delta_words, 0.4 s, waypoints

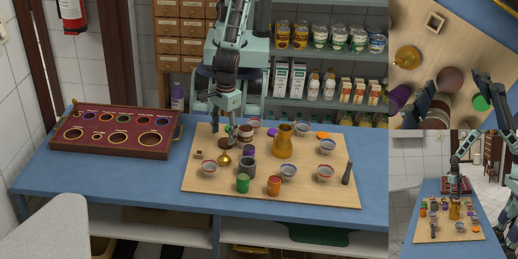R 99 848 1168, -1 100 0, -60 0 80, 75. Base. Camera 904, 0 58 82, 100 0 0

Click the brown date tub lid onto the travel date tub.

R right 8 near 4 cw 3 B500500500
